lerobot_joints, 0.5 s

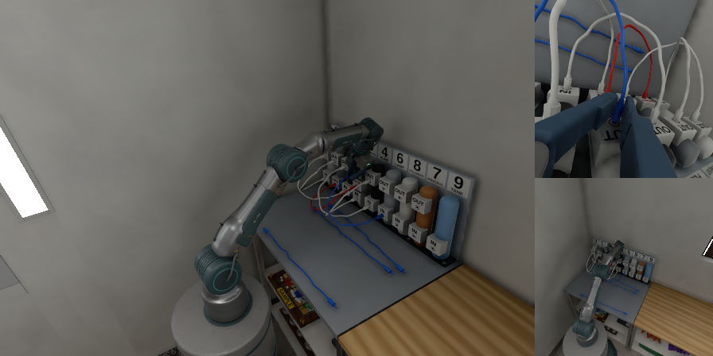R joints -6 43 53 24 83 4, 705 170 200, -3 41 -91, 2 91 41, 12. Torso joints 38. Base. Camera -55 -765 867, 33 82 -48, 89 -43 -13
{"j1.pos": -5.8, "j2.pos": 43.2, "j3.pos": 53.4, "j4.pos": 24.3, "j5.pos": 83.2, "j6.pos": 3.5, "grip.pos": 13, "t1.pos": 37.9, "forward.pos": 0.0, "left.pos": 0.0, "turn_left.pos": 0.0}

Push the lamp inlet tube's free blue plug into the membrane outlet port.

{"j1.pos": -5.8, "j2.pos": 46.0, "j3.pos": 48.6, "j4.pos": 24.1, "j5.pos": 84.1, "j6.pos": 4.4, "grip.pos": 7, "t1.pos": 37.9, "forward.pos": -0.2, "left.pos": 0.0, "turn_left.pos": 0.0}
